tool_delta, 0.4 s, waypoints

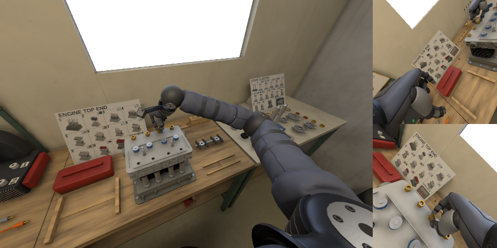R -124 371 421, -1 100 -1, -66 0 75, 2, tips 11 35 123, 17 59 125, 7 45 63, -11 43 56, -22 41 51. L -506 273 155, 0 100 -1, -3 -1 -100, 43, tips 15 -7 125, 15 -87 126, 6 -43 74, -10 -40 66, -22 -39 60. Base. Head -23 39. Camera 624, 0 63 78, 100 0 0

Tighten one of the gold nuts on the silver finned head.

R499500499501499502498t517541476i509460475m500500500r501499501l501499501 L500500499500500500499t500500500i500500500m500500499r500501499l500500500 B500500500 E501500
